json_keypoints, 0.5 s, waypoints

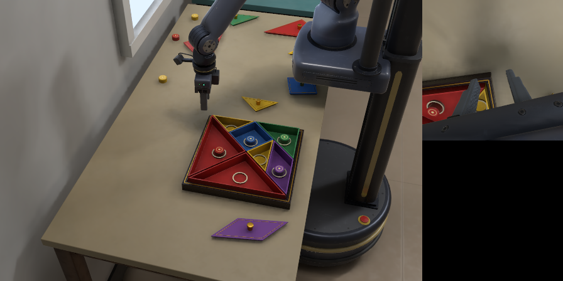R 415 324 78, 0 0 -100, 16 -99 0, 46. Base. Camera 56 1515 1075, 20 -70 -68, -97 -26 -2
{"arm": {"points": [414.3, 323.7, 198.3, 409.7, 356.7, 78.4, 420.0, 291.6, 78.1]}, "base": [0.0, 0.0, 0.000]}

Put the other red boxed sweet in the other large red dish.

{"arm": {"points": [510.6, 149.6, 198.6, 506.2, 182.3, 78.6, 515.7, 117.1, 78.6]}}
